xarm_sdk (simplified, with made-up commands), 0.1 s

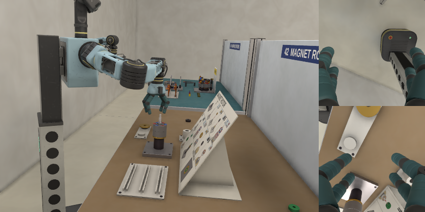R 353 -267 981, -1 0 -100, 100 0 -1, 60, tips 19 -38 131, 19 38 131, -19 38 131, -19 -38 131. L 310 350 1076, 0 0 -100, 0 -100 0, 112, tips 19 66 131, 19 -66 131, -19 -66 131, -19 66 131. Base. Camera -195 -1451 1314, 42 88 -23, 91 -42 5
right.set_servo_cartesian([353.2, -266.8, 980.9, -179.7, 0.1, 90.3])
right.set_gripper_position(454)
right.move_thumb(18.7, -38.2, 130.7)
right.move_index(18.6, 37.7, 131.1)
right.move_middle(-18.6, 37.7, 131.2)
right.move_ring(-18.6, -37.7, 131.1)
left.set_servo_cartesian([309.8, 350.1, 1076.0, -179.9, 0.0, 0.0])
left.set_gripper_position(850)
left.move_thumb(18.6, 66.1, 131.0)
left.move_index(18.6, -66.1, 131.1)
left.move_middle(-18.6, -66.1, 131.1)
left.move_ring(-18.6, 66.1, 131.0)
base.move(0.0, 0.0, 0.0)

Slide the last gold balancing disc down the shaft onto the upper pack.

right.set_servo_cartesian([350.5, -203.6, 951.5, -180.1, 0.1, 90.8])
right.move_thumb(18.7, -37.8, 130.3)
right.move_index(18.6, 38.0, 131.1)
right.move_middle(-18.6, 38.0, 131.2)
left.set_servo_cartesian([309.7, 350.5, 1075.9, -179.9, 0.1, 0.0])
